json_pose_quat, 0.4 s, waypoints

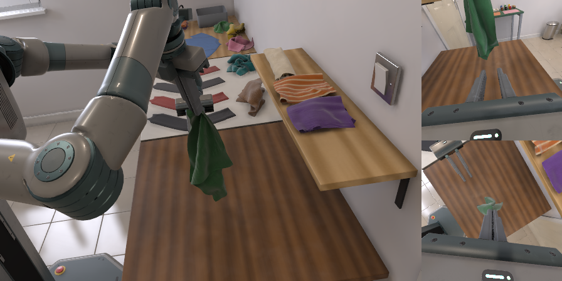R 634 -95 1140, 18 21 -96, 76 -65 0, 2. L 625 120 905, -1 -90 -43, -100 1 1, 30. Base. Camera 643 -810 1528, 2 83 -56, 99 -10 -11
{"right": {"position": [0.634, -0.095, 1.140], "rotation": [0.060, -0.899, -0.414, -0.126], "gripper": 0.002}, "left": {"position": [0.625, 0.120, 0.905], "rotation": [0.380, 0.598, -0.599, 0.373], "gripper": 0.030}, "base": [0.000, 0.000, 0.000]}

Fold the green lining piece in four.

{"right": {"position": [0.634, -0.093, 1.142], "rotation": [0.061, -0.898, -0.417, -0.125], "gripper": 0.000}, "left": {"position": [0.626, 0.119, 0.903], "rotation": [0.381, 0.597, -0.597, 0.377]}}
